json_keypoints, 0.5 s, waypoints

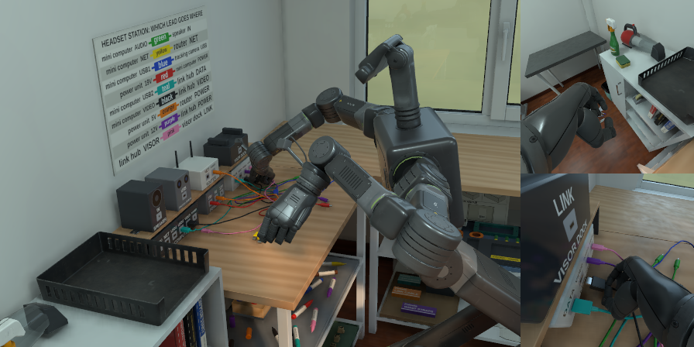R 508 -572 4, 43 -19 -88, -52 -85 -7, 0, tips 16 40 104, 19 53 108, 7 45 63, -10 43 56, -22 42 51. L 401 334 268, 35 -22 -91, -53 -85 0, 7, tips 17 -31 107, 18 -62 108, 6 -43 74, -10 -40 66, -22 -39 60. Base. Camera 331 1512 907, 6 -92 -38, -100 -5 -6
{"right": {"points": [455.6, -548.9, 109.2, 512.9, -563.7, 4.3, 502.4, -580.7, 2.9], "thumb": [16.3, 40.5, 104.3], "index": [18.9, 53.3, 107.6], "middle": [6.8, 45.2, 62.5], "ring": [-10.0, 43.0, 55.8], "little": [-21.8, 42.0, 50.6]}, "left": {"points": [358.8, 360.4, 377.6, 393.6, 323.1, 268.2, 407.5, 345.6, 268.1], "thumb": [17.3, -31.4, 106.7], "index": [17.8, -62.5, 107.6], "middle": [6.0, -43.4, 73.7], "ring": [-9.8, -40.2, 66.1], "little": [-21.7, -38.7, 59.6]}, "base": [0.0, 0.0, 0.000]}

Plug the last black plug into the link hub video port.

{"right": {"points": [460.7, -549.5, 111.5, 515.8, -564.9, 5.6, 505.4, -581.9, 4.6], "thumb": [22.5, 65.6, 84.3], "index": [26.2, 26.2, 83.5], "middle": [6.8, 44.8, 62.7], "ring": [-10.3, 42.4, 56.0], "little": [-21.4, 42.0, 50.5]}, "left": {"points": [358.5, 360.6, 377.5, 393.4, 323.2, 268.2, 407.3, 345.7, 268.1], "thumb": [17.1, -31.5, 106.6], "index": [17.4, -62.7, 107.5], "middle": [5.8, -43.7, 74.1], "ring": [-10.0, -40.2, 66.5], "little": [-21.5, -38.6, 59.6]}, "base": [0.1, 0.0, 0.000]}
